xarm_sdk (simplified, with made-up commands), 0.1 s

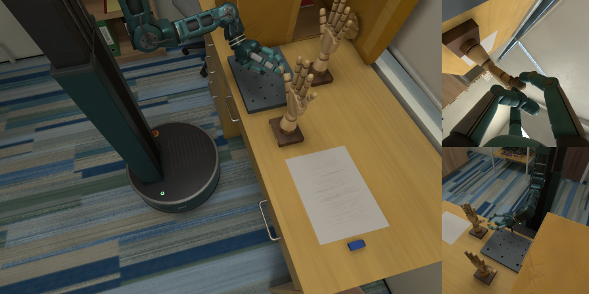R 462 -135 920, 63 -76 -13, 33 11 94, 29, tips 0 29 106, 15 9 153, -19 11 152. Base. Camera 163 -687 1512, 8 48 -87, 97 -23 -3
arm.set_servo_cartesian([462.2, -135.4, 920.3, 98.1, 18.6, 42.1])
arm.set_gripper_position(166)
arm.move_thumb(0.0, 29.4, 106.1)
arm.move_index(14.8, 8.5, 153.1)
arm.move_middle(-18.7, 10.8, 152.4)
base.move(0.0, 0.0, 0.0)

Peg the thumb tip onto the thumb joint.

arm.set_servo_cartesian([463.5, -137.0, 938.6, 91.7, 26.1, 41.6])
arm.set_gripper_position(156)
arm.move_thumb(0.0, 29.0, 105.7)
arm.move_index(13.7, 8.1, 152.7)
arm.move_middle(-17.6, 10.3, 152.1)
